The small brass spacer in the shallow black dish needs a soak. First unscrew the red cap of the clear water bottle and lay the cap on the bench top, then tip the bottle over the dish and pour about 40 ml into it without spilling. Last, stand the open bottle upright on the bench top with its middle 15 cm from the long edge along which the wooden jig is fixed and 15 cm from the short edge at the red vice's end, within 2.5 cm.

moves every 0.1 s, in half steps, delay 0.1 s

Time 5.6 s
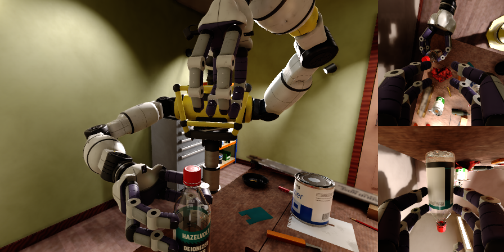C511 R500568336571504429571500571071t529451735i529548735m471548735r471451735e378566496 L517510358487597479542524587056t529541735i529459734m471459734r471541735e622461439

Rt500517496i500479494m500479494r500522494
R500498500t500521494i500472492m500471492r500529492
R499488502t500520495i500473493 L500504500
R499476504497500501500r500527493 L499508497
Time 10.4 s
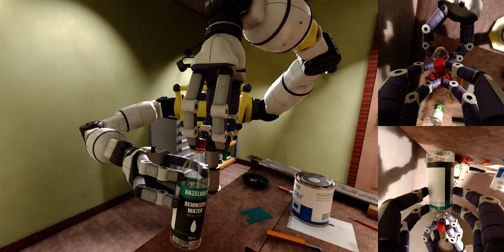C511 R501559354571498429569523568065t530455734i529545734m471545734r471454734e367562505 L513530355488597479541524588028t529523734i529470733m471490733r471509733e622469435

L503500508504470506500
L503500510505458509500
L501500513508444514500
L502502516509432516500e509480510
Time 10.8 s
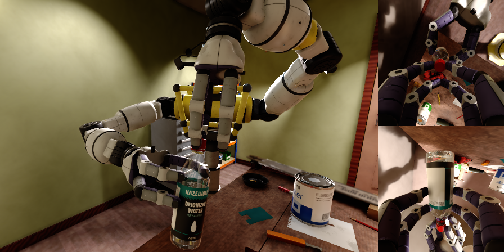C511 R501559354571498430568523569065t530455734i529545734m471545734r471454734e367562505 L514531357488597479515523596028t528523734i529470734m471490733r471509733e623468436

L500502517511422517500e505476515
L495500519512416520500e501476513
L493500519512412520500
L491500518512408520500
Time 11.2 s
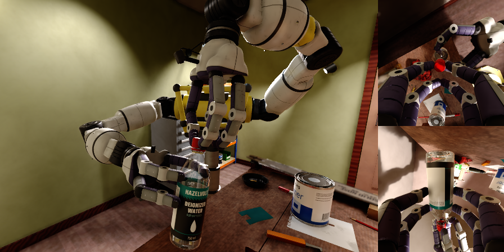C511 R501559354571498430569524569065t530455734i529545734m471546734r471454734e367562505 L513531361487597479455513588028t529523734i529470734m471490733r471509733e624463438

L487498516512408520500
L484498513512410520500e484474519
L484498509512412520500e479472522
L480496507512410520500
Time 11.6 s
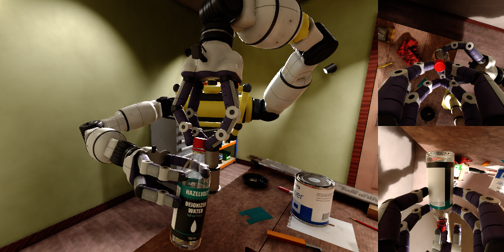C511 R501559354571499429569524568065t529455734i529545734m471546734r471455734e367561505 L509532364487597479408496539028t529523734i529470734m471490733r471509733e622458442

R496498500 L481496503512410520500
L481494499512410520500
L480494496512408520500e464478520
L481494493511410517500
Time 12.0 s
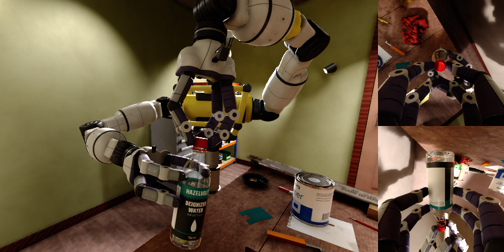C511 R501559355571498430569525568065t529455734i529545734m471546734r471455734e367561505 L505531364487597480406481471028t529523734i529470733m471490733r471509733e616454445

L483494489511408517500
L488494487510408519500
L491494484512408520500e467488519
L493494484512410520500
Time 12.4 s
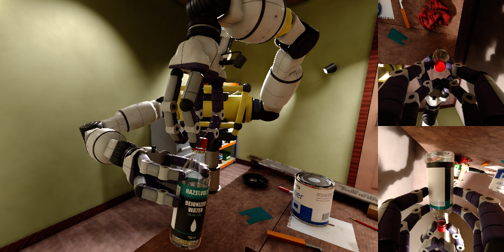C511 R501559355571498430568525569065t529455734i529545734m471546734r471455734e367563506 L501529361487597479458476413027t529523734i529470733m471490733r471509733e606451450

L494494483512408520500
L499494480511410517500
L503494482511412517500
L505494483510412519500e476488517
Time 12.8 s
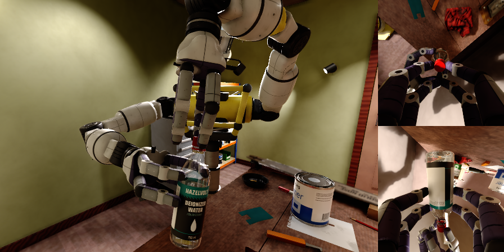C511 R501559355571498430569525568065t529455734i529545734m471546734r471455734e367563506 L501528356487597479526483405027t529523734i529470733m471490733r471509733e600450452

L509494482512408520500
L512496485512410520500
L515498489511410517500
L518496492511414517500
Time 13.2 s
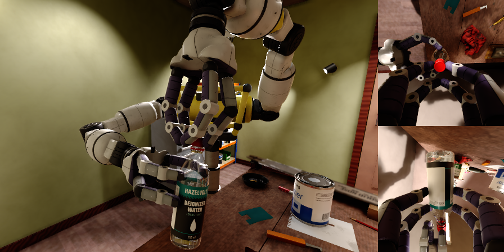C511 R501559355571497430569524568065t529455734i529545734m471546734r471455734e367564506 L503528353487597479578497437027t529523734i529470733m471490733r471509733e597449454

L515496495509426514500e511498498
L513498499508442512500e526510482
L512502496507454509500e527512480
L506500500504470506500e520510486
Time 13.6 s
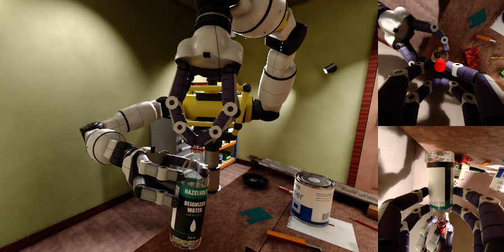C511 R501559355571498429569524568065t530455734i529545734m471546734r471455734e367563506 L507527352487597479599510489027t529523734i529470733m471490733r471509733e600449453

L503494503501486503500
L501494503e509506493
hold
L500500500502500501500
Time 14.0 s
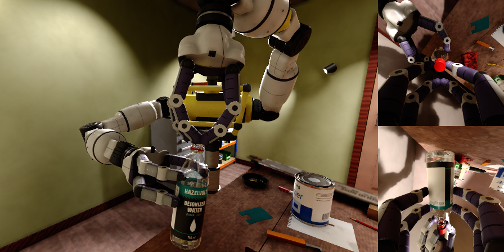C511 R501559355571498429569523568065t530455734i529545734m471546734r471455734e367563506 L507526352488597479599512495027t529523734i529470733m471490733r471509733e603449452

hold
hold
L501490503
L504478506e509500499
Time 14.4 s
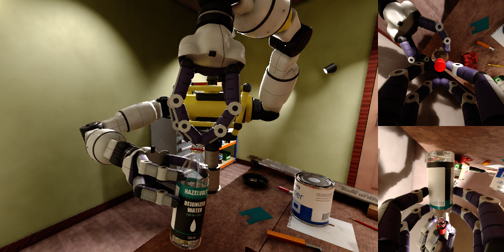C511 R501559355571497429569523568065t530455734i529545734m471546734r471455734e367563506 L507526352487597479599512495027t529523734i529470733m471490733r471509733e603449451

L508464514500502500500e519500495
L513460522501506498500e528500494
L520460536501512496500e539492498
L529464552502518494500e546480509
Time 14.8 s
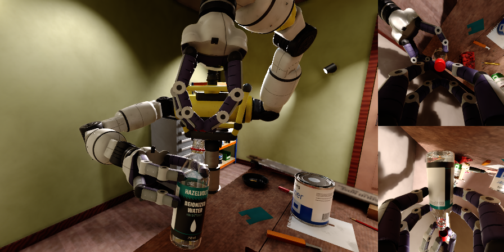C511 R501559354571498429569523568065t530455734i529545734m471546734r471455734e367562506 L510518357488597479599510491027t529523734i529470733m471490733r471509733e609448451

L537464570503524493500
L542464579506526491500
L546464585506530490500
L545474582506530490500
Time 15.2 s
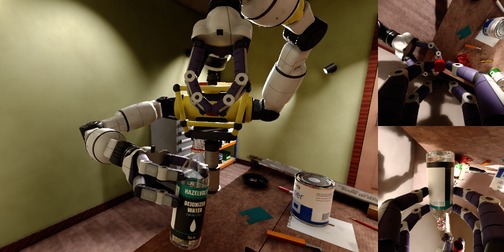C511 R501558355571498429569523568065t530455734i529545734m471546734r471455734e367562506 L518511371490598482597505474027t529523734i529470733m471490733r471509733e619442455

L537508575508530490500
L532546562510528491500
L524578548510526491500
L521590540509526493500e529518481
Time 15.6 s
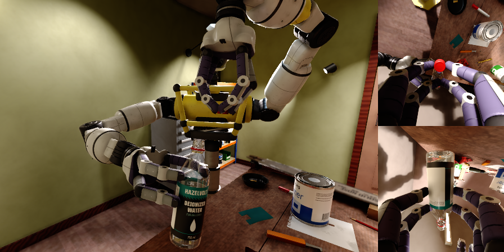C511 R501559354571498429569523568065t530455734i529545734m471546734r471455734e366562506 L526517387493599486588500452027t529523734i529470733m471490733r471509733e634440458

L517596539507526494500
L517594539507524494500
L517590539507522494500
L518590537507522494500
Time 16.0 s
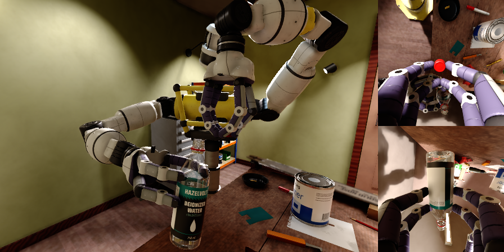C511 R501559354571498429569523568065t530455734i529545734m471546734r471455734e367562506 L530538396495599491577498437027t529523734i529470733m471490733r471509733e640444454

L519592540508524497500
L517590539508524497500
L520588538506524496500e514526480
L517588539506524496500
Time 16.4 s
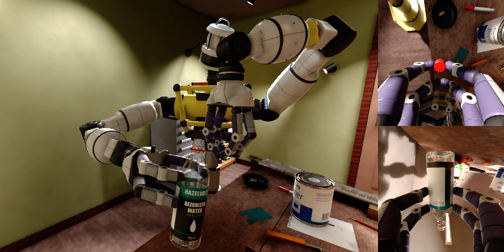C511 R501559354571498429569523568065t530455734i529545734m471546734r471455734e366562506 L533556403497600495566498425027t529523734i529470733m471490733r471509733e643449450

L518590541506522496500
L520590538506522496500
L515582532505520498500
L512572524504514500500
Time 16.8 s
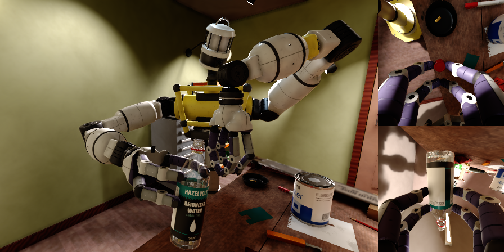C511 R501559355571498429569523568065t530455734i529545734m471546734r471455734e367562506 L538577413500600498550499413027t529523734i529470733m471490733r471509733e646457444

L506560513504508500500
L503552508e492516486
L501538503
L499526502
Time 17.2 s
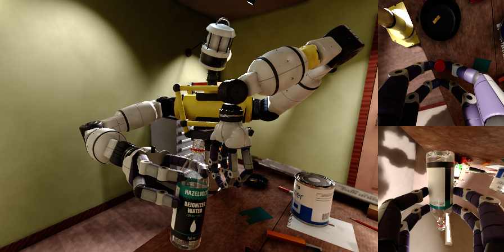C511 R501559354571498429569523568065t530455734i529545734m471546734r471455734e367562506 L538589415500600501547500412027t529523734i529470733m471490733r471509733e645461441

L500514500
hold
hold
hold
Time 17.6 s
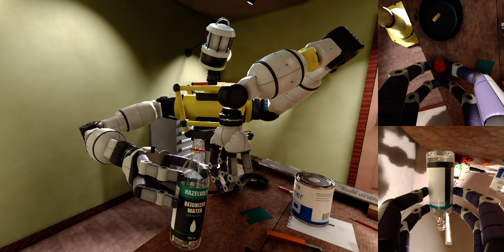C511 R501559355571498429569523568065t530455734i529545734m471546734r471455734e367562506 L538591415500600501547500412027t529523734i529470733m471490733r471509733e644462440

hold
L500504500
L502508501
L502512501
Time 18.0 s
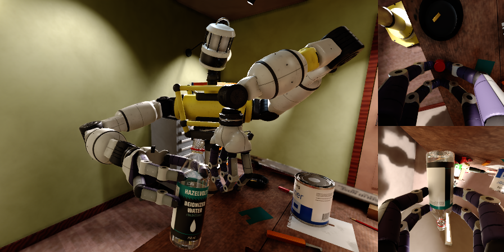C511 R501559355571498429569523568065t530455734i529545734m471546734r471455734e367562506 L539592415500600500547500412027t529523734i529470733m471490733r471509733e644462440

L500510500
L499510502
L500510500
L500510500
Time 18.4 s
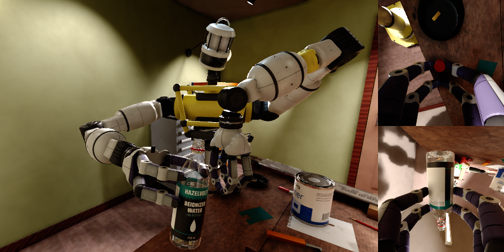C511 R501559355571498429569523568065t530455734i529545734m471546734r471455734e367562506 L539594415500600500547500412027t529523734i529470733m471490733r471509733e644463439

L500510500
L500500500
hold
hold
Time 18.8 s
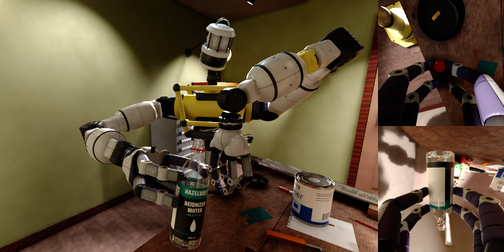C511 R501559354571498429569523568065t530455734i529545734m471546734r471455734e367562506 L539594414501600500547500412027t529523734i529470733m471490733r471509733e643463439

hold
hold
hold
Lt500484494i499523492m500522490r500478489
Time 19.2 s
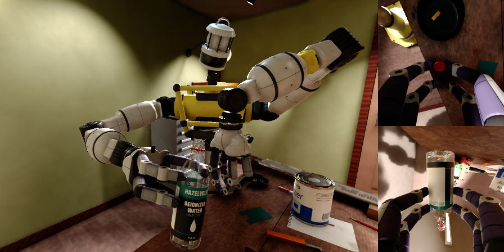C511 R501559355571498429569523568065t530455734i529545734m471546734r471455734e367562506 L539594415500600500547500412027t529523734i529470733m471490733r471509733e644463439

Lt500496499i500506499m500506498r500494498
Lt500502500i500499500m500499500r500501500
L500500500t500504500i500497500m500497500r500503500
Lt500507500i500494500m500492500r500508500
